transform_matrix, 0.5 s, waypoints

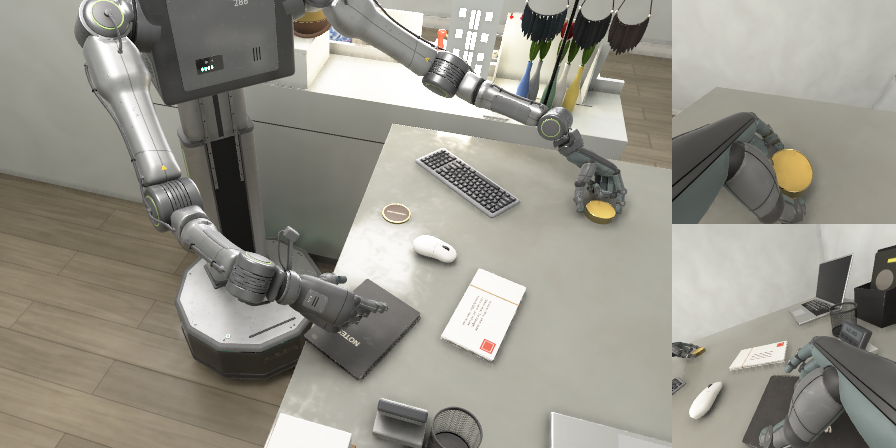R 782 15 89, -27 74 -62, 94 34 0, 62, tips 18 1 148, 18 110 149, 7 52 89, -12 48 79, -26 46 71. L 778 739 18, 59 -34 -73, -50 -87 0, 54, tips 18 -7 148, 18 -105 149, 8 -52 88, -12 -48 79, -26 -47 71. Camera 1367 -369 944, -64 35 -69, 48 88 1
right matrix: -0.209 0.940 -0.270 0.782 0.580 0.342 0.740 0.015 0.787 -0.002 -0.616 0.089; gripper: 0.062; thumb: 0.018 0.001 0.148; index: 0.018 0.110 0.149; middle: 0.007 0.052 0.089; ring: -0.012 0.048 0.079; little: -0.026 0.046 0.071
left matrix: 0.635 -0.500 0.589 0.778 -0.367 -0.866 -0.340 0.739 0.680 0.000 -0.734 0.018; gripper: 0.054; thumb: 0.018 -0.007 0.148; index: 0.018 -0.105 0.149; middle: 0.008 -0.052 0.088; ring: -0.012 -0.048 0.079; little: -0.026 -0.047 0.071

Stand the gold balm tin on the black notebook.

right little: -0.025 0.046 0.071
left matrix: 0.635 -0.501 0.589 0.779 -0.367 -0.866 -0.340 0.739 0.680 0.000 -0.733 0.018; gripper: 0.029; thumb: 0.018 -0.021 0.148; index: 0.018 -0.091 0.149; middle: 0.008 -0.052 0.086; ring: -0.012 -0.048 0.077; little: -0.025 -0.047 0.069
